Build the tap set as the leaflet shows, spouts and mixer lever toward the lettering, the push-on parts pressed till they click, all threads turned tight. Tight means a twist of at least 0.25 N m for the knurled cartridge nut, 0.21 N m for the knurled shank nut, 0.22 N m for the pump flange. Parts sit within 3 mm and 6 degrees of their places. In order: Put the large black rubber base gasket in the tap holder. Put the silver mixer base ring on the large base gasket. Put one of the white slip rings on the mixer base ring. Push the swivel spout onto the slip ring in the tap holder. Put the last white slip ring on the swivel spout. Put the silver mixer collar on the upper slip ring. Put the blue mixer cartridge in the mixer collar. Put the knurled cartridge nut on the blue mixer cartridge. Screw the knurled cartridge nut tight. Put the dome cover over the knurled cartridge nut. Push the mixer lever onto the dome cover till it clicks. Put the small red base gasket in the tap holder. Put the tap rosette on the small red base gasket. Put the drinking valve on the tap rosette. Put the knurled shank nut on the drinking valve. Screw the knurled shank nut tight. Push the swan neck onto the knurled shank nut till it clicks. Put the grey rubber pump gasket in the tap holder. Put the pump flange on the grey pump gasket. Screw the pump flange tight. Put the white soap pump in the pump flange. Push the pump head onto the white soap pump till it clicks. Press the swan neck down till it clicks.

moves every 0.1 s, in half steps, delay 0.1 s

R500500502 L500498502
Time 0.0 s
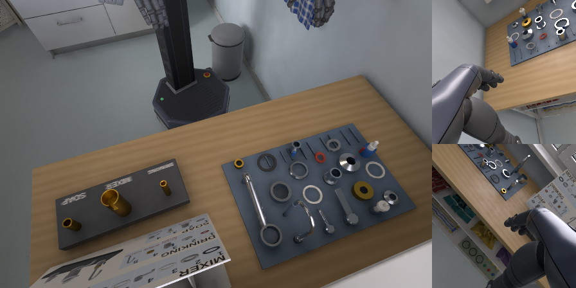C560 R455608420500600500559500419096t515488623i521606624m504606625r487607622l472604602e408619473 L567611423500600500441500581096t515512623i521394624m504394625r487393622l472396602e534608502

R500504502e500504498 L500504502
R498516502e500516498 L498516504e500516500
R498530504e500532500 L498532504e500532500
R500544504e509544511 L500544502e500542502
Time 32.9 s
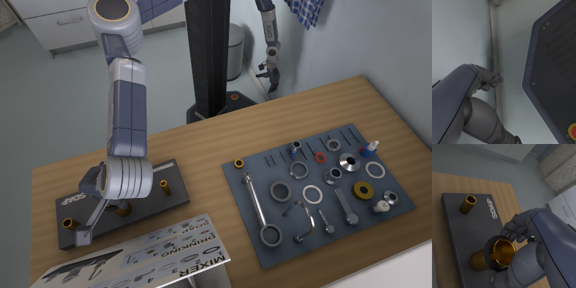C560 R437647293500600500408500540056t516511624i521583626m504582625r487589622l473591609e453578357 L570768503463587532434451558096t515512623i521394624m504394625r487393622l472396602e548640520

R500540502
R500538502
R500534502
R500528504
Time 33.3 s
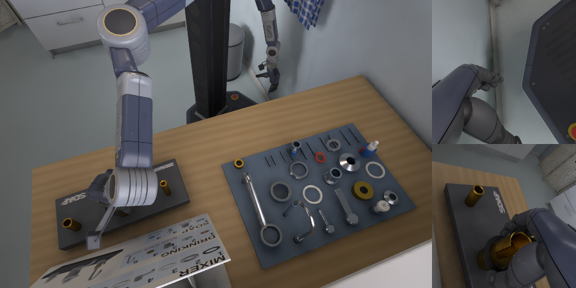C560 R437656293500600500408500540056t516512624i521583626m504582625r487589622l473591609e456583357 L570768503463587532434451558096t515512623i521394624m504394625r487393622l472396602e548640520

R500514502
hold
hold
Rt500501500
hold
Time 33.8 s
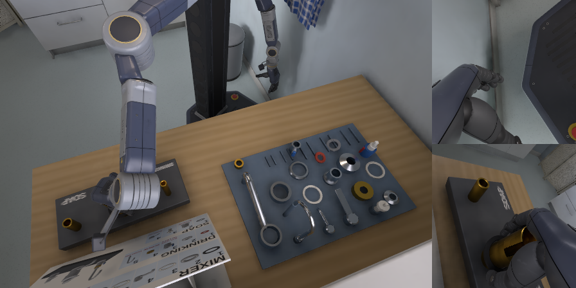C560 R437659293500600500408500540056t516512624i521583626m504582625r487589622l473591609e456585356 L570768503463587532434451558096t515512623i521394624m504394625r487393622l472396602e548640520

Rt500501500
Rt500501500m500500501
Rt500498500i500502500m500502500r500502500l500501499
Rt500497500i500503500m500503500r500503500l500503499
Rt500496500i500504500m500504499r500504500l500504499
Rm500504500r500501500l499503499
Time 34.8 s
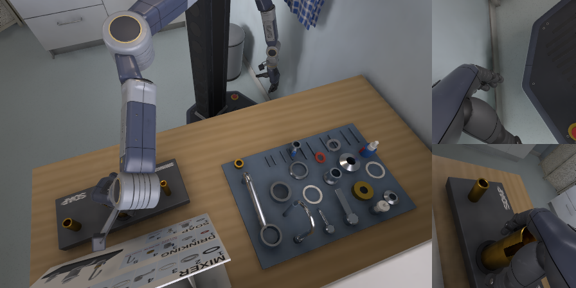C560 R437659292500600500408500540066t515506624i521587626m504587626r487589622l474588609e456584356 L570768503463587532434451557096t515512623i521394624m504394625r487393622l472396602e548640520

R500484504
R500458504
R498432502e484458503
R498418502
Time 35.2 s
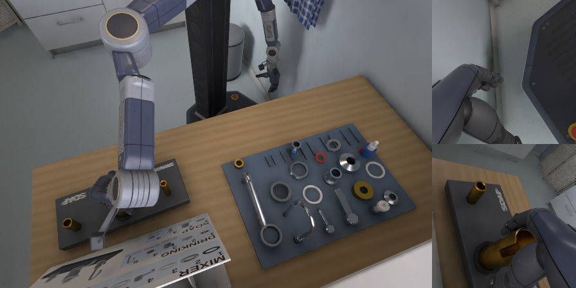C560 R437653293500600500408500540066t515506624i521587626m504587625r487588622l473590609e454579357 L570768503463587532434451557096t515512623i521394624m504394625r487393622l472396602e547640520

R502414504
R507412505
R529426509500492500500
R562450518500478500500e483460514
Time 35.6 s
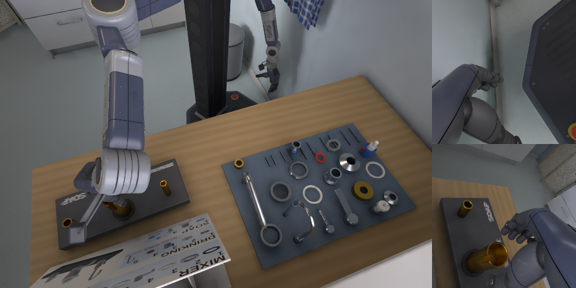C560 R439633293500600500407500538066t515506624i521587626m504587625r487588622l472590609e450570359 L570768503463587532434451557096t515512623i521394624m504394625r487393622l472396602e547640520

R591478526500468500500
R607504530502462500500
R615520529502460500500
R617524529500460498500e513506489
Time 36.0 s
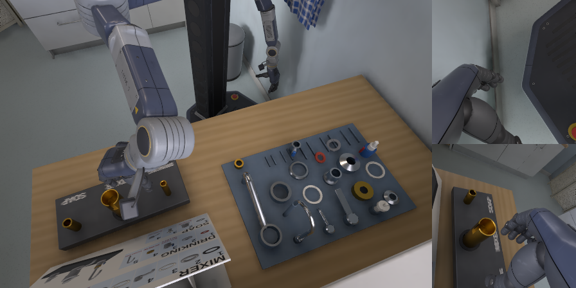C560 R459631298499600500401499514066t515506624i521587626m504587625r487588622l472590609e449567360 L570768503463587532434451557096t515512623i521394624m504394625r487393622l472396602e547641520

R615524529500460498500e521504484
R615524531500460500500e530508477
R615524531500460500500e536512475
R615524531500460498500e540512474
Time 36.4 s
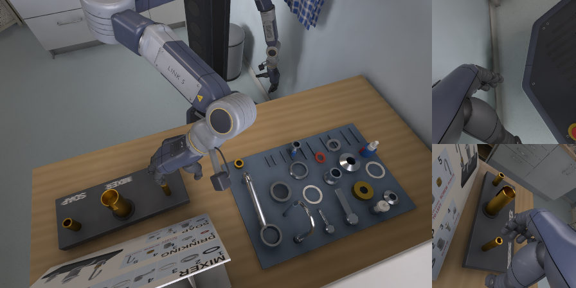C560 R485637304499600500401499483066t515506624i521587626m504587625r487588622l472590609e455569356 L570768503463587532434451558096t515512623i521394624m504394625r487393622l472396602e548640520

R615524529502460498500e550514471
R615522529502460500500e557516470
R613524531500460500500e562516472
R613524531500460498500e568512474
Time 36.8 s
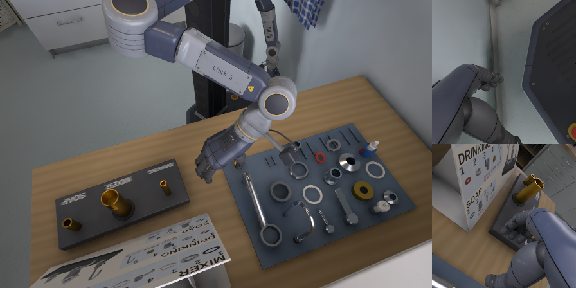C560 R511643310499600500411500454066t515506624i521587626m504587625r487588622l472590609e467572349 L570768503463587532434451557096t515512623i521394624m504394625r487393622l472396602e547640520

R615522531500462498500
R615522531500460500500
R613524531500460500500e579516485
R613524531500460498500e583514490
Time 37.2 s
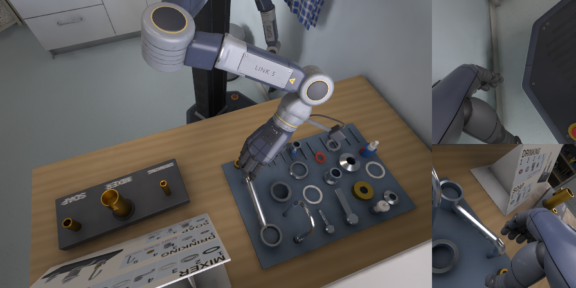C560 R537648316499600500430500429066t515506624i521587626m504587625r487588622l472590609e485576344 L571768503463587532434451557096t515512623i521394624m504394625r487393622l472396602e547641520

R609528528500462498500e578516495 Le502500500
R599538527500466498500e578526501
R574546521498474500500e561528504
R537548513498486500500e533524505
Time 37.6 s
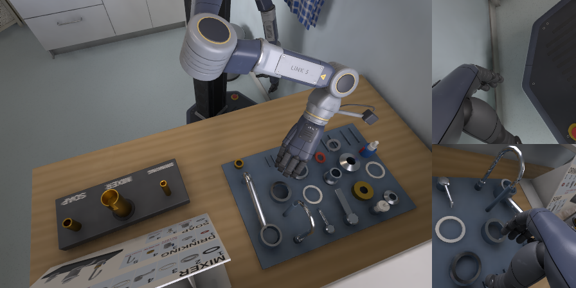C560 R560656322500600500452500412066t515506624i521587626m504587625r487588622l472590609e501580344 L571768503463587532434451558096t515512623i521394624m504394625r487393622l472396602e547640520

R513538505500494498500
hold
hold
R498498502
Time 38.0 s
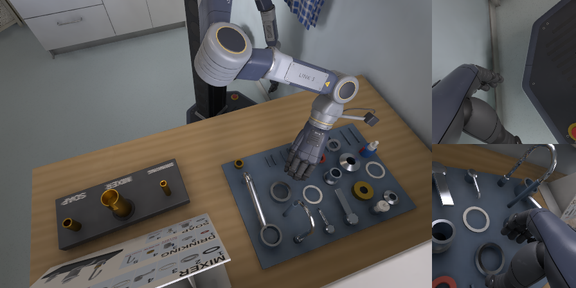C560 R563663323500600500456500410066t515506624i521587626m504587625r487588622l472590609e503583345 L570768503463587532434451558096t515512623i521394624m504394625r487393622l472396602e547641520

hold
R498510502t500497500i500503500m500503500r500503500l500503499
R498530504
R498540504
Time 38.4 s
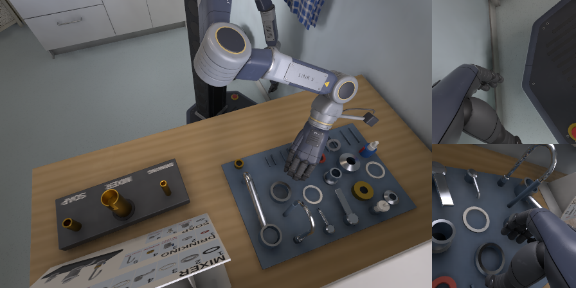C560 R563665323500600500456500410069t515505625i521589626m504589625r487589622l472591609e503585345 L570768503463587532434451558096t515512623i521394624m504394625r487393622l472396602e547641520

R498536504
R498526502
R500510502
hold
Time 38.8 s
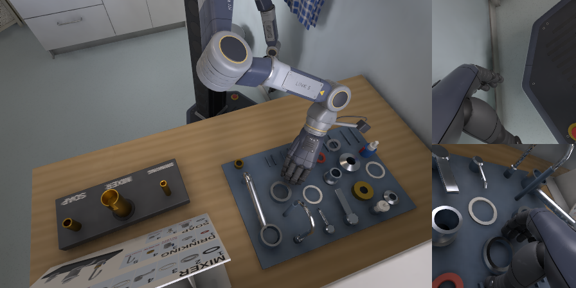C560 R563672323500600500456500410071t515504624i521590626m504590625r487591622l472593608e504589346 L571768503463587532434451558096t515512623i521394624m504394625r487393622l472396602e547641520

hold
hold
Rt500508500i500493500m500492500r500492500l500492501
Rt500502500i500501500m500499500r500495500l500495501
Rt500507500i500498500m500498500r500495500l500496500
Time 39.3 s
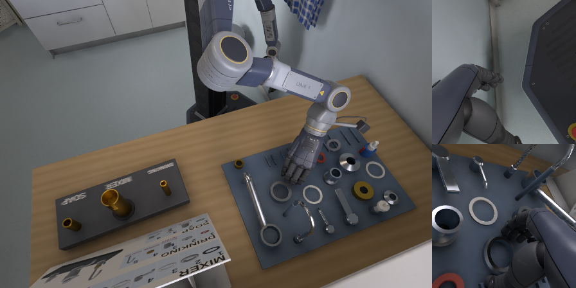C560 R563672323500600500456500410065t515506624i521586626m504587625r487585622l473586609e504589346 L571768503463587532434451558096t515512623i521394624m504394625r487393622l472396602e547641520

Rt501511500i500496500m500497500r500497500l500498500
Rt501512500i500494500
Rt501511500i500494500m500496500r500497500l500497500
Rt500510499i500493500m500495500r500495500l500495500
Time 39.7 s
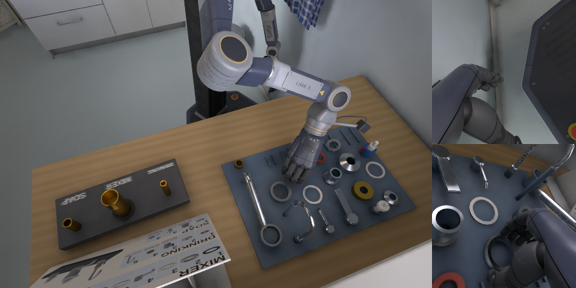C560 R563672323500600500456500410054t515514625i521583626m504584625r488580622l473581609e504589346 L571768503463587532434451558096t515512623i521394624m504394625r487393622l472396602e547641520

Rm500495500
Rt500509499m500495500l500497500
Rt500510498i500493499m500494499r500498500l500498500
Ri500493499r500498500
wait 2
R496472502e493478495
R490442501500504500500e485464491
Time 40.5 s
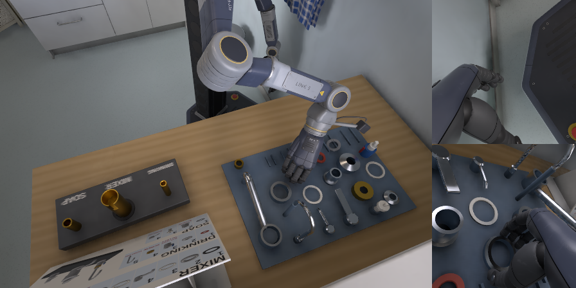C560 R563670323500600500456500410054t515514624i521582625m504583625r488576622l472579609e504587345 L571768503463587532434451558096t515512623i521394624m504394625r487393622l472396602e547641520

R467426493500512500500e469460491
R441426488500520500500e445458491
R412440480500530500500e427466495
R391460474502538500500e420478502
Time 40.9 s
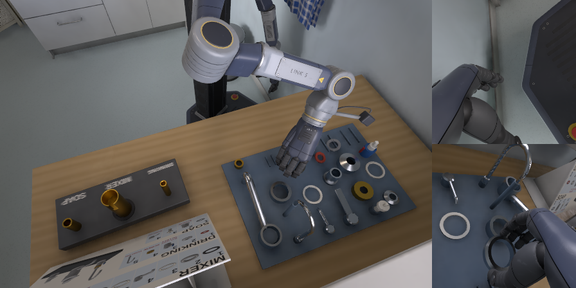C560 R551655320500600499443500418054t515514624i521582625m504583625r488576622l472579609e492579344 L571768503463587532434451558096t515512623i521394624m504394625r487393622l472396602e547641520

R385468473502540500500e416482508
R383468473500540500500e417482514
R383470473500540500500e423480517
R383468473500540502500
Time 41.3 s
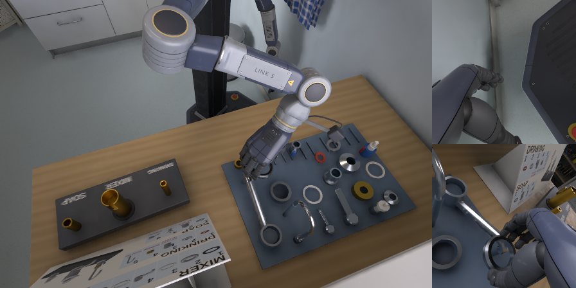C560 R525648314501600500420501440054t515514624i521582625m504583625r488576622l472579609e473574347 L571768503463587532434451558096t515512623i521394624m504394625r487393622l472396602e547641520

R383468473500540502500
R383468473500542500500
R383468473500542500500e441480530
R385470475500540502500e450478529
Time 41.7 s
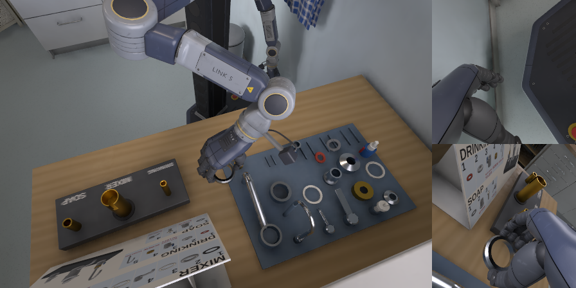C560 R498641308501600500405501468054t515514624i521582625m504583625r488576622l472579609e458571354 L570768503463587532434451557096t515512623i521394624m504394625r487393622l472396602e547640520

R385468475500540502500e458482526
R383468473500540500500e460486528
R383468473498540500500e468488523
R383468475498540502500e478488518
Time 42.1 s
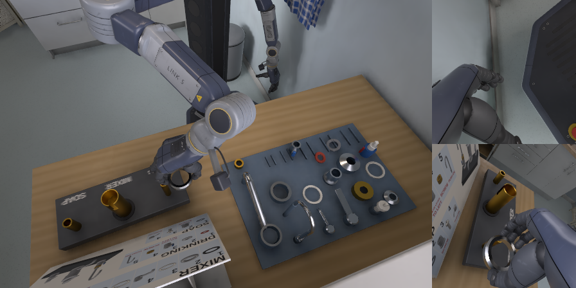C560 R472635301501600500400501499054t515514624i521582625m504583625r488576622l472579609e450568360 L570768503463587532434451558096t515512623i521394624m504394625r487393622l472396602e548640520

R385468475500540502500e489490509
R385470475500540500500t501511500e496494502
R389478474498540500500e506496495
R397492476498536502500
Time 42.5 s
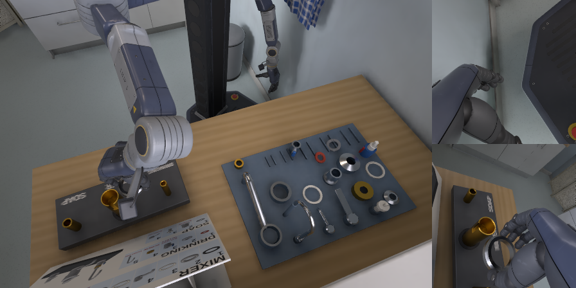C560 R446629295501600500405501530054t515514625i521582625m504582625r488576622l472579609e448566361 L570768503463587532434451558096t515512623i521394624m504394625r487393622l472396602e547640520

R432516484500522502500
R469536495500510502500
R492528501
hold
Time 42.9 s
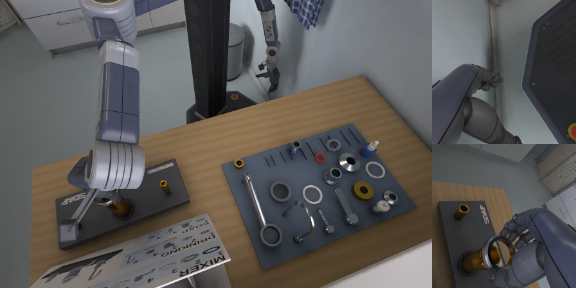C560 R437634293500600500408500540054t516514625i521582625m504582625r488576622l472579609e451570358 L570768503463587532434451557096t515512623i521394624m504394625r487393622l472396602e547640520

hold
hold
R500510502
R500522500
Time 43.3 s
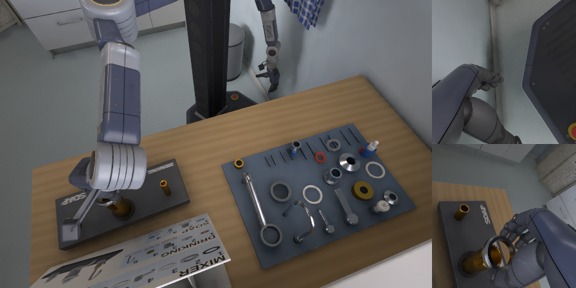C560 R437635293500600500408500540054t516514625i521582625m504582625r488576622l472579609e451571358 L570768503463587532434451558096t515512623i521394624m504394625r487393622l472396602e547640520

R500522500
R500514500
R500510502
R500508504
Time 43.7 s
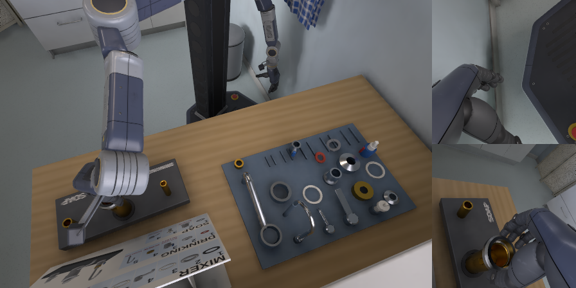C560 R437640293500600500408500540054t516514625i521582625m504582625r488576622l472579609e452573358 L570768503463587532434451557096t515512623i521394624m504394625r487393622l472396602e547640520

R500506504
hold
hold
hold
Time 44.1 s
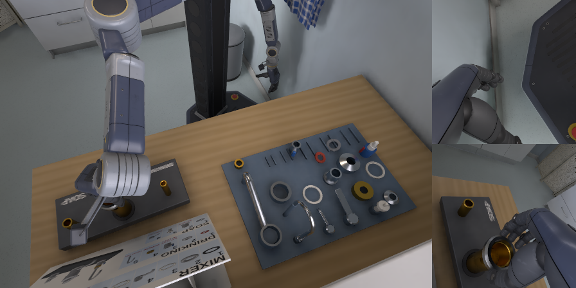C560 R437640293500600500408500540054t516514625i521582625m504582625r488576622l472579609e452574358 L570768503463587532434451557096t515512623i521394624m504394625r487393622l472396602e547640520

hold
hold
R500496504
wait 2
Rt499511499i499495500m501496500
hold
R500500502
R500516504
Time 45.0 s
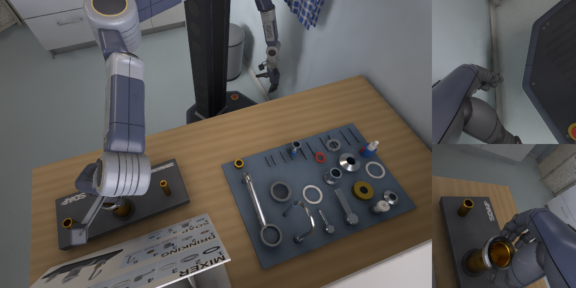C560 R437640293500600500408500540054t515514625i521582625m504582625r488576622l472579609e452574358 L570768503463587532434451557096t515512623i521394624m504394625r487393622l472396602e547640520

R500534504
R500542502
R500544502
R500544504e510520497
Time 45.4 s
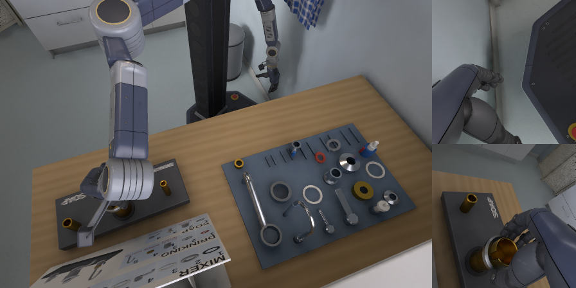C560 R437650293500600500408500540054t515514625i521582625m504583626r488576622l472579609e454579357 L570768503463587532434451557096t515512623i521394624m504394625r487393622l472396602e547640520

R500542504e512518495
R500536502
R500528502
R500516504
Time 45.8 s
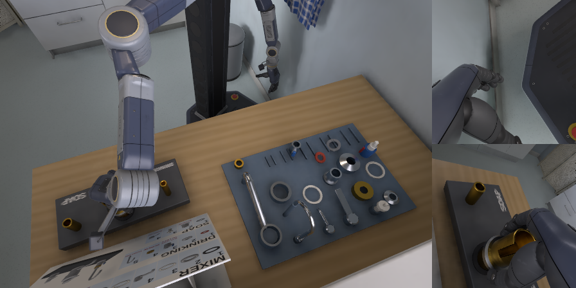C560 R437658293500600500408500540054t515514625i521582625m504583626r488576622l472579609e456584356 L570768503463587532434451558096t515512623i521394624m504394625r487393622l472396602e547640520

hold
hold
hold
Rt500505500i500497500m500498500
Rt499500500i500499500m500499500
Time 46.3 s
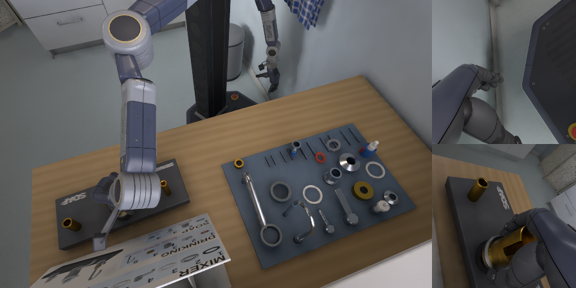C560 R437659293500600500408500540054t515514625i521582625m504583626r488576622l472579609e456584356 L570768503463587532434451557096t515512623i521394624m504394625r487393622l472396602e547640520

Rt500499500i500502500m500502500r500502500l500502500
Rt500498500i500503500m500503500r500503500l500503500
Rt500497500i500504500m500504500r500505500l500505500
Rt500493500i500505500m500505500r500511500l500511499
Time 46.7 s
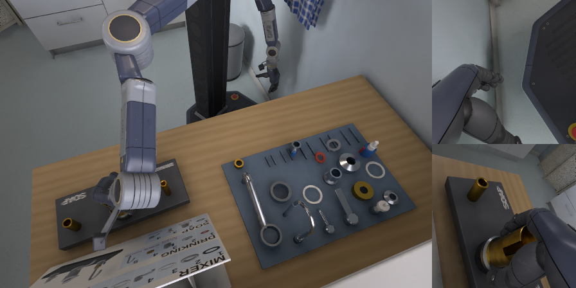C560 R437659293500600500408500540058t515512625i521585626m504585626r488579622l472581609e456584356 L570768503463587532434451558096t515512623i521394624m504394625r487393622l472396602e547640520

Ri500503500m500503500
Rl500505500
hold
hold
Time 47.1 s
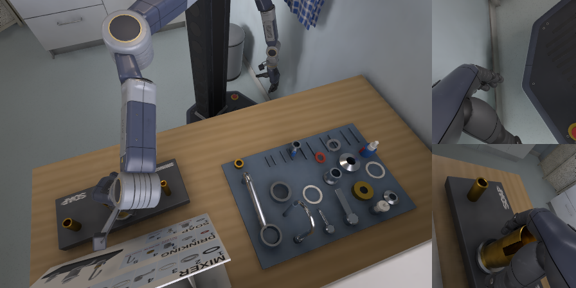C560 R437659293500600500408500540068t515505625i521588626m504588626r487589622l472591608e456584356 L570768503463587532434451557096t515512623i521394624m504394625r487393622l472396602e547640520

R500484502
R500460502
R498438502
R498422502
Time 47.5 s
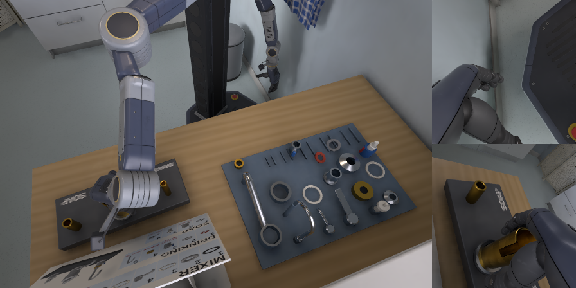C560 R437653293500600500408500540068t515505625i521588626m504588626r487589622l472591609e454580357 L570768503463587532434451557096t515512623i521394624m504394625r487393622l472396602e547640520

R500424504e486454505
R500440504
R500462502
R500484502
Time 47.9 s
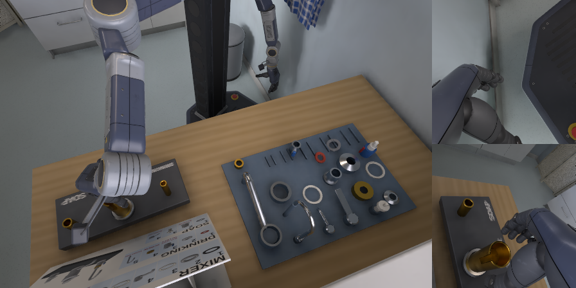C560 R437639293500600500408500540068t515505625i521588626m504588626r487589622l472591609e452572358 L570768503463587532434451558096t515512623i521394624m504394625r487393622l472396602e548640520

R500494502
R500498502
hold
Ri500501500m500499499
Rt500496500i499505501m500488496r500493499l500499500
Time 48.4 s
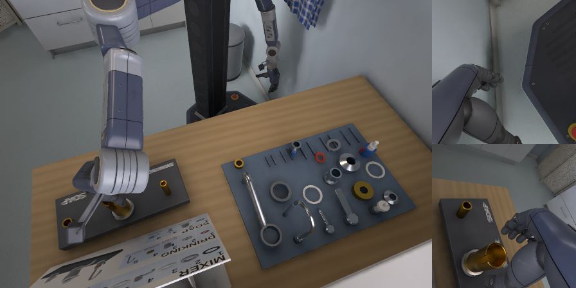C560 R437638293500600500408500540068t515505625i521588626m504588625r487589622l472591609e452572358 L570768503463587532434451558096t515512623i521394624m504394625r487393622l472396602e548640520

Rt500490500i497512500m500465480r500472490l503481502
Rt500485498i495514498m501460463r502454467l506456490
Rt500487498i495511497m502472459r503462453l507451464
Ri497506498r502482461l504471452
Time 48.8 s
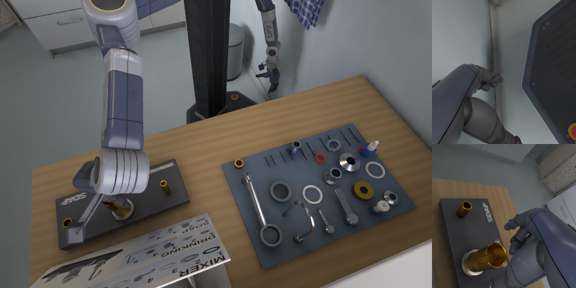C560 R437638293500600500408500540069t515491624i516603624m505546589r489543589l478545597e452572358 L570768503463587532434451558096t515512623i521394624m504394625r487393622l472396602e548640520

Rm501497489l500494467
Rm501499494l499503487
Rr500500498l500501496
Rr500500496l501500496
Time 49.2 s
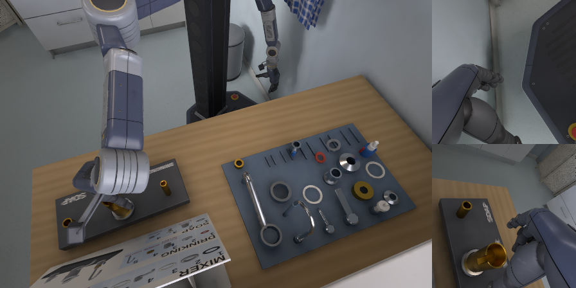C560 R437638293500600500408500540072t515488623i515606623m506543575r490540570l478539563e452572358 L570768503463587532434451557096t515512623i521394624m504394625r487393622l472396602e548640520

Rt500501500i500497501
R500480502t500509502i500485502
R502452502t500512501i500483498
R523438508500490500500t500514499i500486495
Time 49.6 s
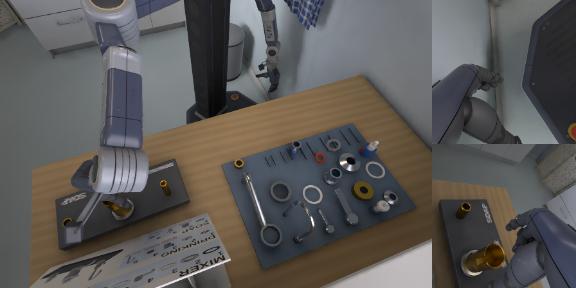C560 R437633293500600500408500540057t515495625i515592625m507543575r490540567l479539560e451570358 L570768503463587532434451557096t515512623i521394624m504394625r487393622l472396602e548640520

R558440515500476500500t500511495i500495496
R588458518500462500500t500507499i500494497m500500499r500501499e485464515
R610482520500452500500t500512502i501487497m500500497r500500497l500501498e491470513
R621496523500446500500t500500499i500501499m499500500r500501500l500501500
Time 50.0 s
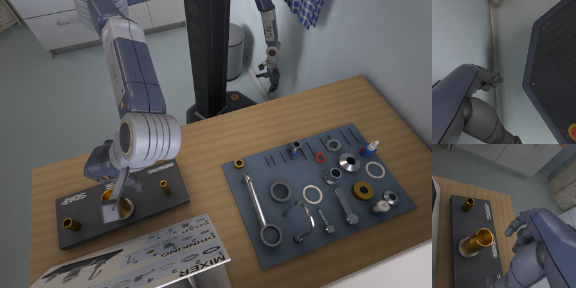C560 R455624296499600500401500514039t515508623i515581619m507543573r490540566l479539559e448562361 L570768503463587532434451558096t515512623i521394624m504394625r487393622l472396602e547641520

R623500523500446498500t500502499i500501500l500500501
R623498523500446498500t500507499i500496500m500500499r500501498l500500499
R623496523500446500500t500498496i500504500m500500501r500499500l500499500e523492484
R623498525502446500500t498496496r500499501e532488479
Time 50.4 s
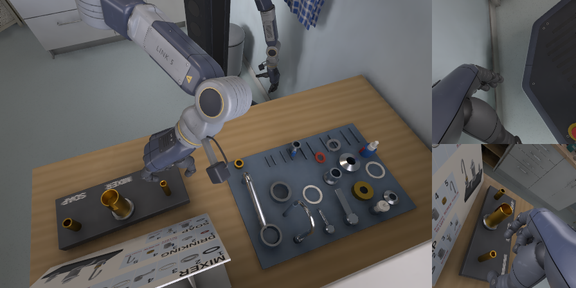C560 R486624301499600499406499467036t515512621i515582619m506543574r490540565l479539559e451561359 L570768503463587532434451557096t515512623i521394624m504394625r487393622l472396602e547640520

R623498525502446500500e536492477
R623498523500446498500t499497499e538496476
R623496523500446498500t500499500e546498474
R623498525500446500500e552498473
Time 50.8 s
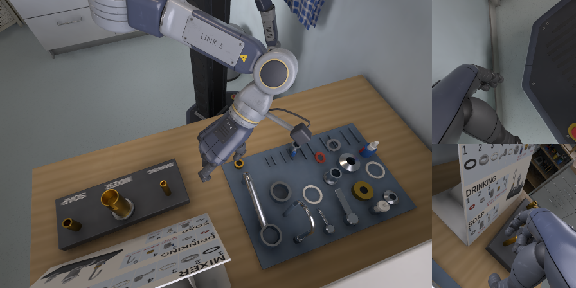C560 R510624304500600500424500435043t514507619i515586619m506543575r490540566l478539559e460560353 L570768503463587532434451558096t515512623i521394624m504394625r487393622l472396602e547640520

R623498525500446500500t501500500e552500475
R621496523500446498500e556502477
R621496523500446498500e558504478
R621498523500446498500e561500482
